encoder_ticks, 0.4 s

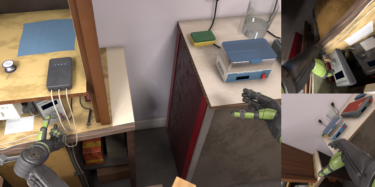R joints 36 14 -42 136 -6 -90 129, 476 -10 263, 62 76 -19, 73 -65 -20, 96, tips 15 -12 123, 21 106 124, 4 106 125, -13 107 122, -28 104 102. L joints 37 36 25 49 58 -65 127, 628 580 62, 99 -14 7, -5 13 99, 31, tips 15 -15 125, 15 -78 125, 6 -44 74, -10 -40 67, -21 -39 60. Torso joints 332. Camera 45 336 858, 65 -9 -76, -14 -99 0
2457,2206,1567,3597,1976,1020,3520,96,15,-12,123,21,106,124,4,106,125,-13,107,122,-28,104,102,2468,2455,2333,2602,2709,1312,3491,31,15,-15,125,15,-78,125,6,-44,74,-10,-40,67,-21,-39,60,332

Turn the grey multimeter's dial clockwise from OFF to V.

2457,2206,1566,3598,1975,1019,3520,96,15,-12,123,21,106,124,4,106,125,-13,107,122,-28,104,102,2555,2451,2296,2495,2686,1343,3462,31,14,-16,124,15,-79,125,6,-44,74,-10,-40,67,-21,-39,60,332
